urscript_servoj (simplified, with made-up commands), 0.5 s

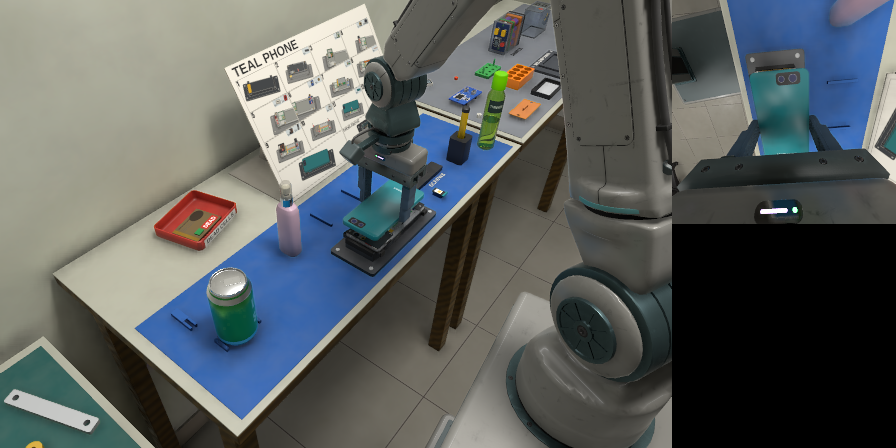R joints 30 22 4 125 -3 34 -108, 421 -177 803, 0 0 -100, 100 -10 0, 69. Torso joints 407. Base. Camera 120 431 1359, 41 -62 -67, -84 -55 0
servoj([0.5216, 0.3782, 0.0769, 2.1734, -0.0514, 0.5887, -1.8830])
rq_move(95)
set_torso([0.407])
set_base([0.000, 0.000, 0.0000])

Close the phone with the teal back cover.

servoj([0.5237, 0.3876, 0.0745, 2.1955, -0.0554, 0.5595, -1.8838])
rq_move(118)
set_base([0.000, 0.000, 0.0001])
